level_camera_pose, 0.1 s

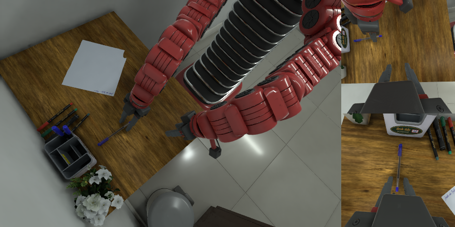R -70 631 185, -35 89 -30, -65 0 76, 28. L 96 559 151, -34 93 15, 75 17 63, 35. Camera 1400, 14 93 35, 99 -15 0
R482658296465589470435500576028 L524640288466593515575517563035

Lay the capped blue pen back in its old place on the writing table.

R485650298465589470435500576028
